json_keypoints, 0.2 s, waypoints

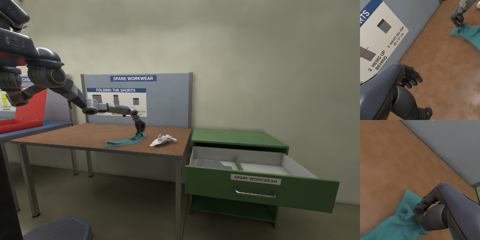R 700 -220 855, 0 -2 -100, 98 18 0, 0, tips 13 37 125, 21 50 126, 7 52 127, -12 47 122, -27 49 109. L 425 183 1092, 0 0 -100, -96 26 0, 58, tips 15 -10 124, 21 -83 125, 4 -83 125, -13 -83 122, -28 -86 110. Base. Camera -301 -1017 1199, 92 35 -18, 36 -93 1
{"right": {"points": [699.9, -218.2, 974.8, 690.0, -221.9, 854.8, 709.7, -218.3, 854.8], "thumb": [13.4, 36.8, 125.4], "index": [21.4, 50.0, 125.6], "middle": [7.1, 51.5, 127.1], "ring": [-12.4, 46.9, 121.9], "little": [-27.2, 48.8, 109.5]}, "left": {"points": [425.1, 183.0, 1212.3, 387.4, 193.7, 1092.4, 462.7, 173.0, 1092.3], "thumb": [15.0, -10.2, 124.3], "index": [20.9, -83.1, 125.5], "middle": [4.0, -83.3, 125.1], "ring": [-12.6, -83.5, 121.7], "little": [-27.6, -85.7, 109.6]}, "base": [0.0, 0.0, 0.000]}

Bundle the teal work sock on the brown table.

{"right": {"points": [712.7, -221.1, 957.0, 703.0, -223.3, 837.0, 722.5, -218.9, 837.0], "thumb": [20.3, 78.9, 102.8], "index": [18.4, 26.9, 113.8], "middle": [4.7, 37.9, 119.2], "ring": [-12.4, 47.3, 121.6], "little": [-27.6, 49.3, 109.4]}, "left": {"points": [424.9, 183.2, 1212.3, 387.3, 194.2, 1092.3, 462.6, 173.5, 1092.2], "thumb": [15.0, -9.9, 124.1], "index": [21.1, -83.7, 125.5], "middle": [3.8, -83.7, 125.1], "ring": [-12.0, -83.6, 122.0], "little": [-27.5, -85.6, 109.6]}, "base": [0.5, -0.3, 0.000]}
